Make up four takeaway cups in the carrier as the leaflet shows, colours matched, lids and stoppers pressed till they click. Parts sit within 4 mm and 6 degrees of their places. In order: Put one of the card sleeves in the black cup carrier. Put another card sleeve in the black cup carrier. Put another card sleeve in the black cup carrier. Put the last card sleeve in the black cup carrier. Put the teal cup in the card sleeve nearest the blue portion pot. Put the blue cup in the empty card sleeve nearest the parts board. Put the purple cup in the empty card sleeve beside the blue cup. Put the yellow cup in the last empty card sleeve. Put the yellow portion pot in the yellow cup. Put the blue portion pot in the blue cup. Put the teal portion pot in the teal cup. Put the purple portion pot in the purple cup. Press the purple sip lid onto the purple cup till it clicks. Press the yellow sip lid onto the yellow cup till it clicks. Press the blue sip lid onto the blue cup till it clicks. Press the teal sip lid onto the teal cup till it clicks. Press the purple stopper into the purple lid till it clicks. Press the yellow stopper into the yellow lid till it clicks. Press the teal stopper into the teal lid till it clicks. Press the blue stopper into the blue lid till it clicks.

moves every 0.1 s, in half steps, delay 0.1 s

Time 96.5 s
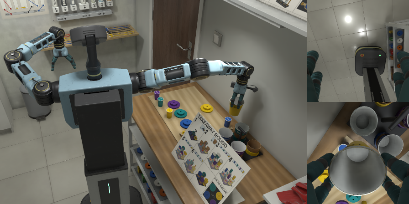C537 R626734566500600500457500410065t519459631i519540631m481541631r481459631e558662533 L366714624500600500597500523112t519566631i519434631m481434631r481566631e330670557

B466487500
B454483500
B447480500
B443479499
B445480499
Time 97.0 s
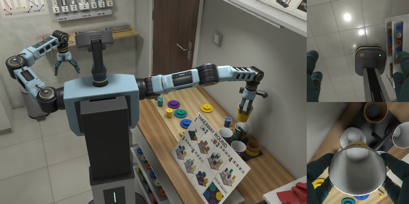C537 R637734549500600500457500410065t519459631i519540631m481540631r481459631e569662517 L377714608500600500597500523112t519566631i519434631m481434631r481566631e341670541

B450482500
B460485500
B472489500
B486495500
hold
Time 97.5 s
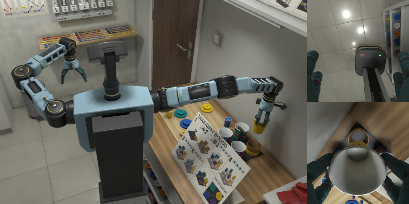C537 R651734527500600501457501410065t519459631i519540631m481540631r481459631e583662496 L391714587500600500597500523112t519566631i519434631m481434631r481566631e355670521

hold
hold
hold
hold
hold
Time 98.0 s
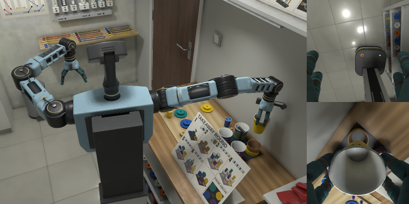C537 R651734528500600500457500410065t519459631i519540631m481540631r481459631e584662495 L391714587500600500597500523112t519566631i519434631m481434631r481566631e355670520

hold
hold
R496520499
R499548497
R501580496
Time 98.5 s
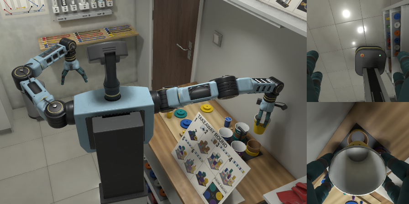C537 R651734528500600500457500410065t519459631i519540631m481540631r481459631e584662495 L391714587500600500597500523112t519566631i519434631m481434631r481566631e355670520

R501594498500498500500
R501588498
R499568497
R499538497
R497516497
